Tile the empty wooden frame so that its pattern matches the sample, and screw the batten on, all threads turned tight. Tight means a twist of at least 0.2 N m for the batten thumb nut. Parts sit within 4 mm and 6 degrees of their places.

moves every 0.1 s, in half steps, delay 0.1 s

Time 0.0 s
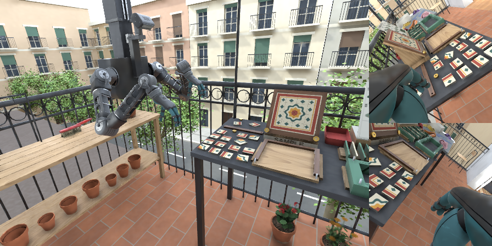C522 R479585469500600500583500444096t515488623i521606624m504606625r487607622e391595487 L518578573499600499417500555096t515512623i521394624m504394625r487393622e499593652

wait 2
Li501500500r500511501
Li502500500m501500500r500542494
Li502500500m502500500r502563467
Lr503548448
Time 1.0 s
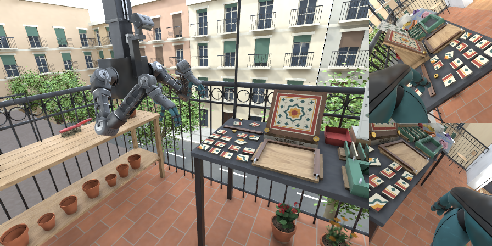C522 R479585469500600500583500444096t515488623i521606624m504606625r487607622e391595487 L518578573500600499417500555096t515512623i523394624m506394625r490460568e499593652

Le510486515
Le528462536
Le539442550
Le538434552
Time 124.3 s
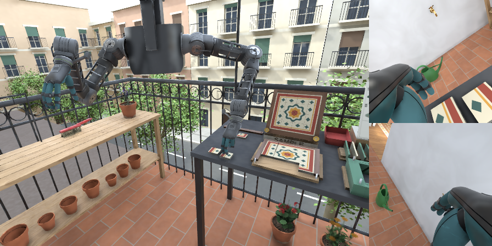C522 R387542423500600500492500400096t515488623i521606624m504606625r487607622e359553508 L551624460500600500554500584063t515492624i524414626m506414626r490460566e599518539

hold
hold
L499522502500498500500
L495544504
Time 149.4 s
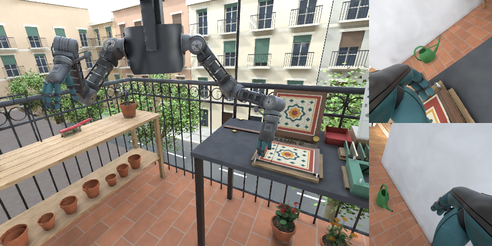C522 R387542423500600500492500400096t515488623i521606624m504606625r487607622e359553508 L591620454509599513554484582060t515491625i523416625m506416625r490460566e569561548

L481500633484500512500i500505500m500505500e448506631
L486500636485500510500t500496500i500505500m500505500
L490500636485502510500i500501500m500501500
L494500638491502509500t500492499i500505500m500505499r500499499
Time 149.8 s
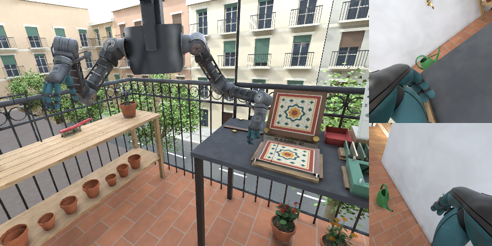C522 R387542423500600500492500400096t515488623i521606624m504606625r487607622e359553508 L588619481502600502555498583046t515483625i523423625m506422626r490460566e557561574

L498502638t500498500i500501500m500502500r500499500
L503502633t501491499i500505499m500506499r500500499
L508502632t500503500i501500500m500500501r500500501
L513500632m500499500
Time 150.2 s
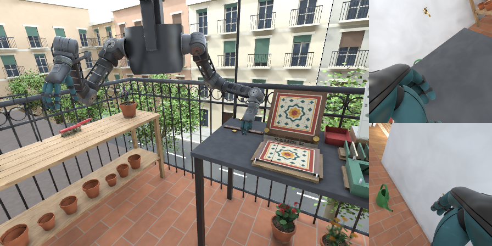C522 R387542423500600500492500400096t515488623i521606624m504606625r487607622e359553508 L588619509500600500555500583036t515477624i524426625m506427625r490460565e547554592

L517500632r500500501
L520504620500502500500
L520512602
L515522574
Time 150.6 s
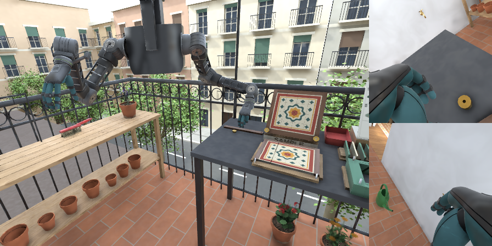C522 R387542423500600500492500400096t515488623i521606624m504606625r487607622e359553508 L592620534500600500556500583042t515482624i524425625m506425625r490460566e540547602

L510528549
L506522526
hold
hold
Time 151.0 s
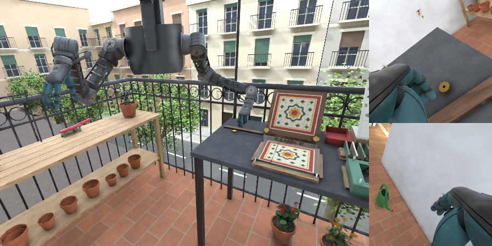C522 R387542423500600500492500400096t515488623i521606624m504606625r487607622e359553508 L593624541500600500556500583042t515482624i524425625m506425625r490460566e539546603

hold
L501528498500498500500
L501550498t500496500i499503500m500503500
L499546497t500495500m500502500r500500499
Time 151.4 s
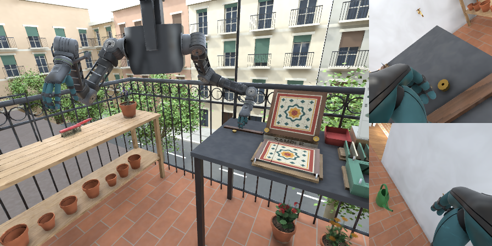C522 R387542423500600500492500400096t515488623i521606624m504606625r487607622e359553508 L593631540500600500555500583039t515480624i524426625m506426625r490460566e540548601

L501526498i500505500m500504500r500501500
Lt500496500i500505500m500505500
Lt500496500i500505500
Li500506500m500505500r500499500
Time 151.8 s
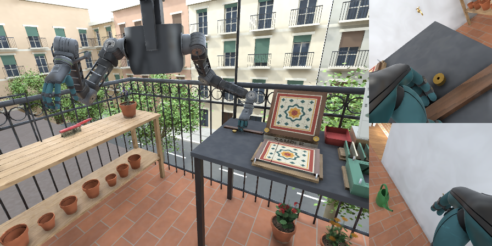C522 R387542423500600500492500400096t515488623i521606624m504606625r487607622e359553508 L594632540500600500555500583030t515476624i524431626m506431625r490460566e540549599

Lt500496500i500506500m500505500
Lt500496500i500507500m500505500
Lt500501500i500507499m500499500
Lm500499500
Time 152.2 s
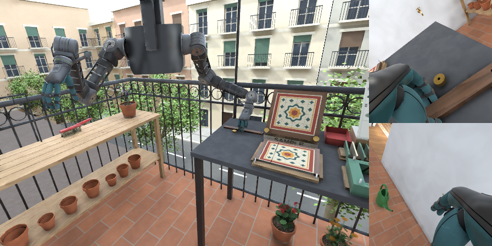C522 R387542423500600500492500400096t515488623i521606624m504606625r487607622e359553508 L593632540500600499555501583026t515476625i524435626m506434625r490459566e540549599

Lt500494499i499504499m500503499
L498504504t501488498i499505499m500506499r500500497
L498502504t501485497i499506498m500506498
L499496502i499507498r500500497
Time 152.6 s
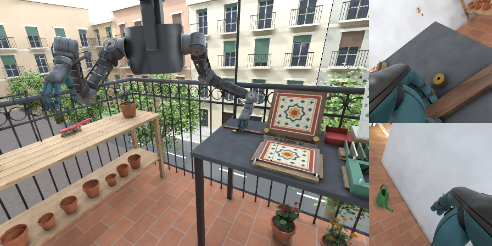C522 R387542423500600500492500400096t515488623i521606624m504606625r487607622e359553508 L593632540500600500555500583024t515474625i524435626m507435625r490459564e540549600

L499484502r500500497
L496466495
L489454487r500500497
L473452470e483494511
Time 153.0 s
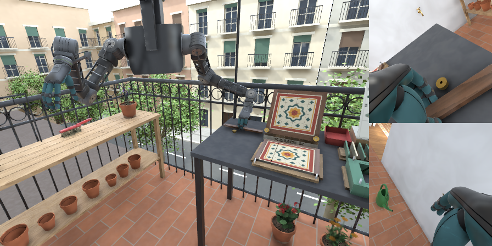C522 R387542423500600500492500400096t515488623i521606624m504606625r487607622e359553508 L592626539500600500555500583024t515474625i524436626m507435625r490459560e539547602

L456456447r500499497
L442470419
L436482400
L441492386r500499498
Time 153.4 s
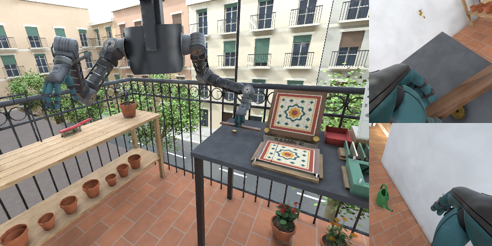C522 R387542423500600500492500400096t515488623i521606624m504606625r487607622e359553508 L582620524500600500555500583024t515474625i524436626m507435625r490458557e536549601

L452496379
L466500373500498500500
L479500370e571522445
L494500372e585516435
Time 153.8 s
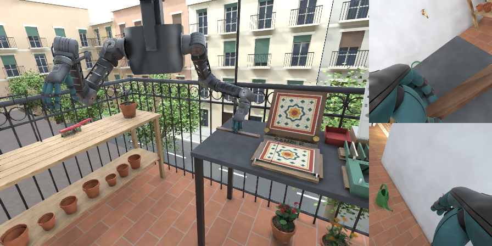C522 R387542423500600500492500400096t515488623i521606624m504606625r487607622e359553508 L574620498500600500555500584024t515474625i524436626m507435625r490457556e544556591

L509498373
L520500370
L528500372
L541498377
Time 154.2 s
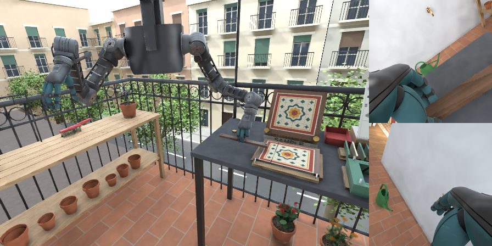C522 R387542423500600500492500400096t515488623i521606624m504606625r487607622e359553508 L577620472500600501555500584024t515474625i524436626m507435625r490457556e558561571

L550498382
L556498383
L562500386
L567498388
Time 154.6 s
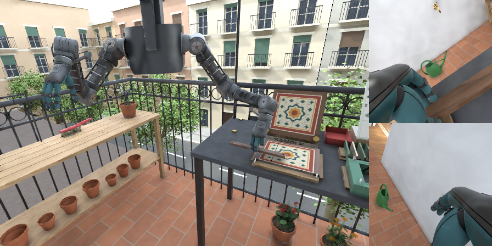C522 R387542423500600500492500400096t515488623i521606624m504606625r487607622e359553508 L588620447499600501555500584024t515474625i524436626m507435625r490457556e568562546

L569498394
L564500407
L557502424
L542504448
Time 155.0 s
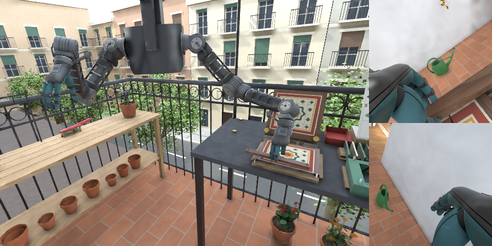C522 R387542423500600500492500400096t515488623i521606624m504606625r487607622e359553508 L601620428499600501555500584024t515474625i524436626m507435625r490457556e573555520

L527504467
L513504484
hold
L500500500498498499500
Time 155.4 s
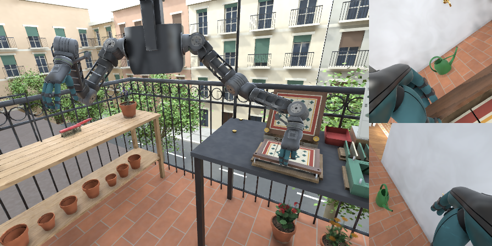C522 R387542423500600500492500400096t515488623i521606624m504606625r487607622e359553508 L605620423500600500555500584024t515474625i524436626m507435625r490457556e573551513

Lt502487497m499506498r500499500
hold
hold
L499504497498500499500
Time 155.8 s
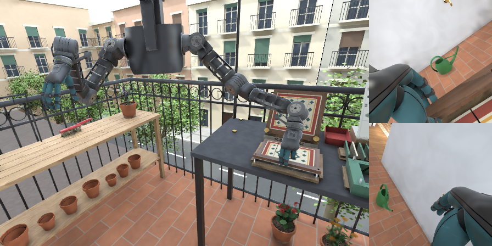C522 R387542423500600500492500400096t515488623i521606624m504606625r487607622e359553508 L605620423500600500554500584024t516474625i524436626m506435625r490457556e573552514

L497508496
L496508498497500501500
L496506498
L500506500
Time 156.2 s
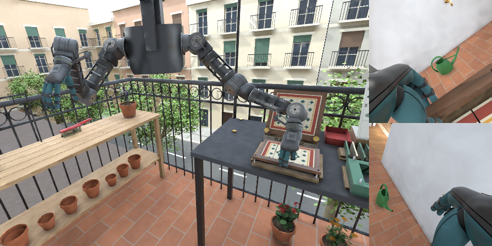C522 R387542423500600500492500400096t515488623i521606624m504606625r487607622e359553508 L605622423500600498554502584024t516474625i524436626m506435625r490457556e572552513

L500506500
L500504500
L500506500
L500508500
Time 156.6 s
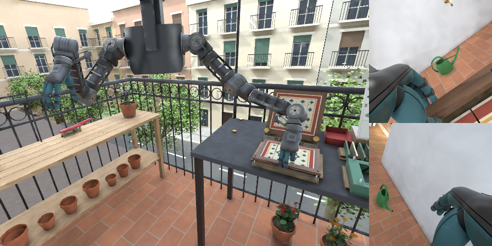C522 R387542423500600500492500400096t515488623i521606624m504606625r487607622e359553508 L604623423500600498554502584024t516474625i524436626m506435625r490457556e572552513

L500510500
L500508500
L500508500
hold
